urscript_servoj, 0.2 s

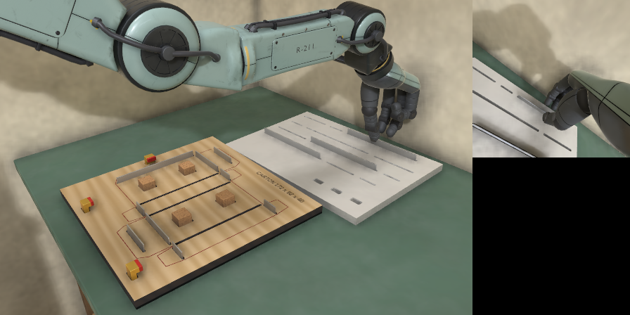R joints 15 51 39 6 -52 -9, 872 -168 52, 3 0 -100, 99 -13 3, 16, tips 20 38 149, 31 73 150, 8 74 150, -14 48 80. Torso joints 623. Base. Camera 110 -535 447, 61 63 -48, 70 -72 -5
servoj([0.2531, 0.8978, 0.6772, 0.0977, -0.9072, -0.1516])
rq_move(219)
set_thumb([0.020, 0.038, 0.149])
set_index([0.031, 0.073, 0.150])
set_middle([0.008, 0.074, 0.150])
set_ring([-0.014, 0.048, 0.080])
set_torso([0.623])
set_base([0.000, 0.000, 0.0000])

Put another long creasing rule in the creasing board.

servoj([0.2530, 0.8917, 0.6822, 0.0976, -0.8977, -0.1517])
set_thumb([0.019, 0.038, 0.149])
set_index([0.031, 0.074, 0.150])
set_ring([-0.014, 0.048, 0.079])
set_base([0.000, 0.000, 0.0004])
